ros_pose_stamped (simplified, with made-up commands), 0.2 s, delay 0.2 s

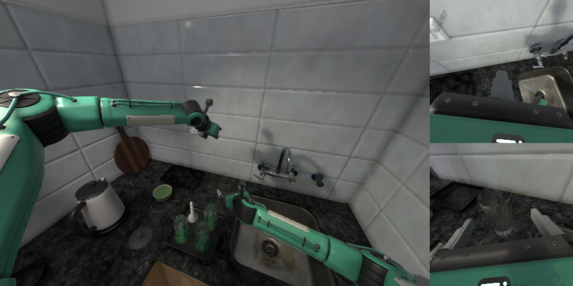R 703 -1 118, 86 34 -38, 37 -93 0, 110. L 756 78 403, 63 -33 -71, -53 -85 -7, 0. Base. Camera 147 11 696, 87 10 -47, 12 -99 0
right_pose: {position: {x: 0.7027, y: -0.0013, z: 0.1176}, orientation: {x: -0.815, y: -0.157, z: -0.549, w: 0.104}}
right_gripper: {position: 0.1100}
left_pose: {position: {x: 0.7555, y: 0.0779, z: 0.4030}, orientation: {x: 0.884, y: -0.268, z: 0.377, w: 0.074}}
left_gripper: {position: 0.0000}
base: {forward: 0.0000, left: 0.0000, turn_left: 0.000}

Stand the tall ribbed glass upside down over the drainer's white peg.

right_pose: {position: {x: 0.7328, y: 0.0114, z: 0.1037}, orientation: {x: -0.815, y: -0.157, z: -0.549, w: 0.104}}
left_pose: {position: {x: 0.7556, y: 0.0779, z: 0.4030}, orientation: {x: 0.884, y: -0.268, z: 0.377, w: 0.074}}
base: {forward: 0.0001, left: 0.0001, turn_left: 0.000}
